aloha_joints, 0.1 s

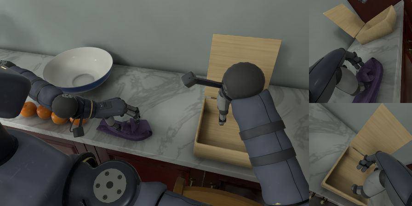R joints 102 100 -63 127 95 -89 27, 362 -410 1072, 0 0 -100, 100 1 0, 41, tips 15 19 125, 24 74 125, 6 75 125, -10 40 66, -21 39 60. L joints 85 23 -93 134 27 -59 71, 373 -115 930, 23 -34 -91, -50 76 -41, 41, tips 15 -19 125, 23 -75 125, 6 -75 125, -10 -40 65, -22 -39 57. Torso joints 598. Camera -109 -381 1554, 68 24 -70, 28 -96 -5
[1.476, 0.406, -1.619, 2.335, 0.473, -1.026, 1.232, 0.43, 0.015, -0.019, 0.125, 0.023, -0.075, 0.125, 0.006, -0.075, 0.125, -0.010, -0.040, 0.065, -0.022, -0.039, 0.057, 1.777, 1.744, -1.101, 2.209, 1.662, -1.556, 0.474, 0.42, 0.015, 0.019, 0.125, 0.024, 0.074, 0.125, 0.006, 0.075, 0.125, -0.010, 0.040, 0.066, -0.021, 0.039, 0.060, 0.598]

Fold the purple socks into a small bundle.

[1.546, 0.397, -1.598, 2.325, 0.610, -1.036, 1.210, 0.43, 0.015, -0.019, 0.125, 0.023, -0.075, 0.125, 0.006, -0.075, 0.126, -0.010, -0.040, 0.066, -0.021, -0.039, 0.059, 1.773, 1.752, -1.109, 2.216, 1.659, -1.543, 0.472, 0.42, 0.015, 0.019, 0.125, 0.024, 0.074, 0.125, 0.007, 0.075, 0.125, -0.010, 0.040, 0.066, -0.022, 0.039, 0.059, 0.601]
